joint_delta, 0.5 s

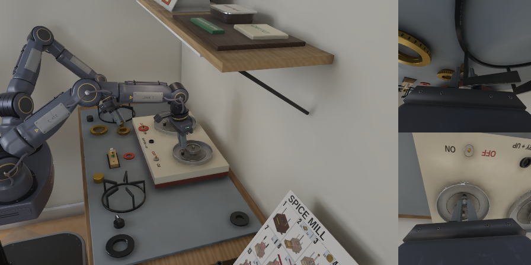R joints -24 68 -48 38 25 78 -12, 682 -125 134, 11 2 -99, -18 98 0, 10. L joints 52 35 30 104 3 29 -86, 491 312 36, 38 -45 -81, 77 64 1, 20. Torso joints 474. Base. Camera 348 -1190 827, 31 81 -50, 94 -33 4

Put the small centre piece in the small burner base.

R503510505518501478496490 L497501499497500502502494
